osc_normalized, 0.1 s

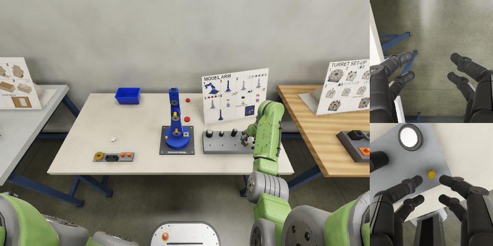R 524 -345 90, 0 0 -100, -43 -90 0, 25, tips 19 -21 147, 18 21 146, -18 20 146, -18 -21 147. L 186 603 202, 0 -1 -100, -100 0 0, 58, tips 18 37 146, 18 -37 147, -18 -37 147, -18 37 147. Base. Head 0 52. Camera 107 1 804, 61 0 -79, -1 -100 0

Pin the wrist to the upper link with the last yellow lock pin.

[-0.002, 0.001, -0.051, 0.000, 0.000, 0.000, 0.73, 0.000, 0.013, 0.000, 0.000, -0.013, 0.000, 0.000, -0.013, 0.000, 0.000, 0.012, 0.000, 0.000, 0.000, 0.000, 0.000, 0.000, 0.000, 0.08, 0.000, 0.000, 0.000, 0.000, 0.000, 0.000, 0.000, 0.000, 0.000, 0.000, 0.000, 0.000, 0.000, 0.000, 0.000, 0.000, 0.000]
